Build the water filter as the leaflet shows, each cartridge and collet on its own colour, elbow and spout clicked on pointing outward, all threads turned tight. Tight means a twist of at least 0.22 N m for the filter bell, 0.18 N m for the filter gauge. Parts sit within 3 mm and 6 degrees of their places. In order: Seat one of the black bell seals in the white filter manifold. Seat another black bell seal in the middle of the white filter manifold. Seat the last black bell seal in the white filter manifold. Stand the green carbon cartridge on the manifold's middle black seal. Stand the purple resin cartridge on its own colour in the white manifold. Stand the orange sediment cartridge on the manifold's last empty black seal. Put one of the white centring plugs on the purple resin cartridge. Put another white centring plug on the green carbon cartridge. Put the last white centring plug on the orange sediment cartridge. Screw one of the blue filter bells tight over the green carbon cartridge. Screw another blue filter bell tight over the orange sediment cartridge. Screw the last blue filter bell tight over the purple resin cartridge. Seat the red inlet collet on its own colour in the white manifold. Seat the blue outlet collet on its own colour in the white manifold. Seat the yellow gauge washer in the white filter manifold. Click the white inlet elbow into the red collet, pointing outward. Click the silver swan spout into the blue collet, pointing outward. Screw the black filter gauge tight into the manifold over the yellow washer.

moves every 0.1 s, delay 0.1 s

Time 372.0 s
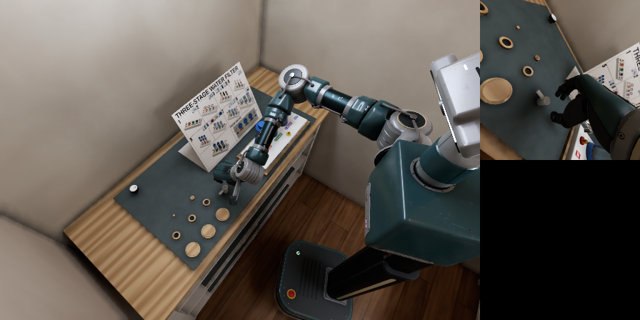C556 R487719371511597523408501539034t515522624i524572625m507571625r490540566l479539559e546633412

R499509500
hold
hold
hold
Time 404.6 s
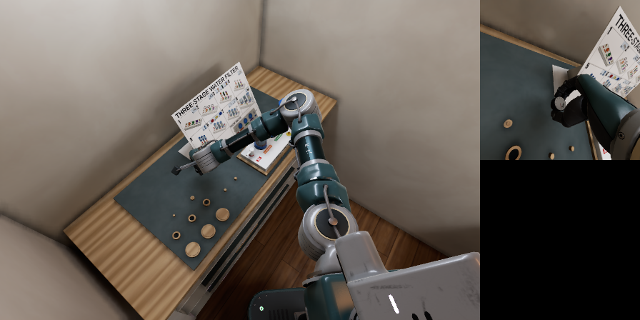C556 R463713384500600500459500591027t515526624i524568625m506568625r490542556l478541551e546625372

R560491511500512499500
R559490510500512499500
R560491511500512500500e551495484
R559490511500512500500e551495480
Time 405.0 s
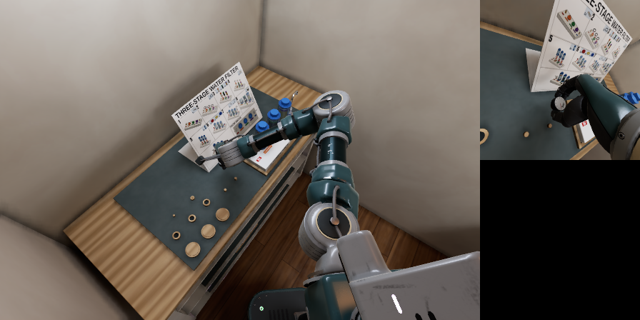C556 R486709389500600500475500597027t515526624i524568625m506568625r490542556l478541551e567623369

R559491512500513500500e548495478
R558490515500513499500
R556490519500512499500
R554490524500512499500
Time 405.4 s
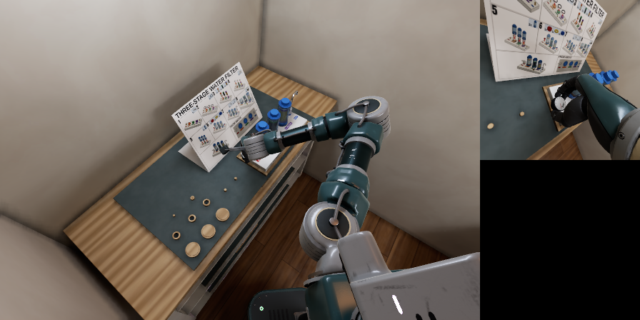C556 R510705394499600500492500600027t515526624i524568625m506568625r490542556l478541551e587620360

R551491529500512500500
R547491534500512500500e518494485
R544491539500512500500e513496489
R539490543500512500500e504498496
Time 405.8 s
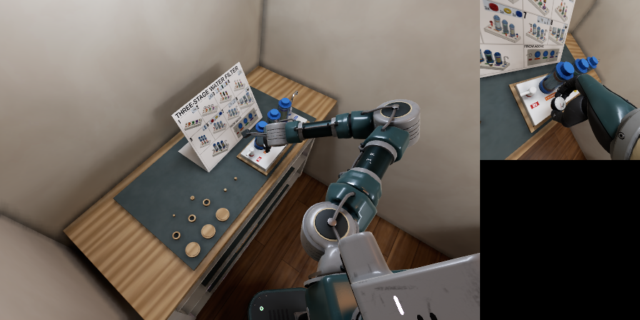C556 R533701408500600500511500599027t515526624i524568625m506568625r490542556l478541551e599615351

R536491546500511500500e500498500
R533492548500511499500e492501507
R532495548500510499500
R529507546501510500500
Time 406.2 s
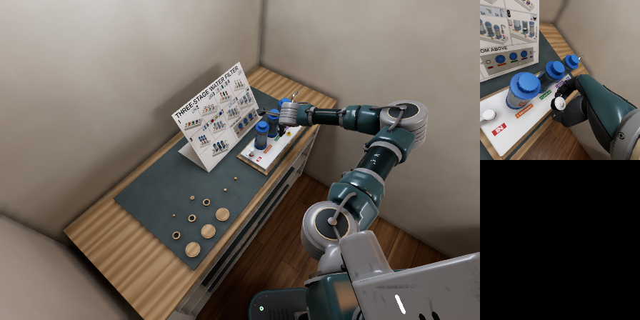C556 R546698424500600500524501597027t515526624i524568625m506568625r490542556l478541551e599615351

R527520541501509500500
R519534529501507500500
R510540517
R502535506
